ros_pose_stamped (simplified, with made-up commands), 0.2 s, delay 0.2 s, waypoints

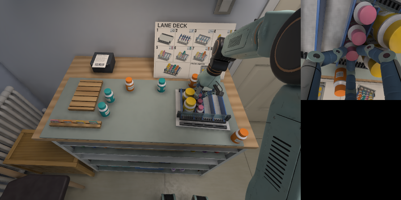R 498 -4 949, -2 9 -100, 26 96 8, 18, tips 0 -16 146, 17 10 146, -14 8 146. Base. Head 3 54. Camera 46 214 1512, 59 3 -81, 5 -100 0
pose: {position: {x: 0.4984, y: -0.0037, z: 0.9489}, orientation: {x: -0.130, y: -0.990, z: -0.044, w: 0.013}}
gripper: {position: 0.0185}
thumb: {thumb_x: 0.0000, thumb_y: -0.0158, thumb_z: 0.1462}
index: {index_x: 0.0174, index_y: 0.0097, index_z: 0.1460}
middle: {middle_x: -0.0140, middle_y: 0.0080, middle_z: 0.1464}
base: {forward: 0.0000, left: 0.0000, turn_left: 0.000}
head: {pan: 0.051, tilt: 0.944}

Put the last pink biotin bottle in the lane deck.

pose: {position: {x: 0.4989, y: -0.0042, z: 0.9468}, orientation: {x: -0.130, y: -0.991, z: -0.044, w: 0.013}}
gripper: {position: 0.0159}
thumb: {thumb_x: 0.0000, thumb_y: -0.0165, thumb_z: 0.1460}
index: {index_x: 0.0185, index_y: 0.0095, index_z: 0.1460}
middle: {middle_x: -0.0146, middle_y: 0.0089, middle_z: 0.1462}
base: {forward: 0.0000, left: -0.0001, turn_left: 0.000}
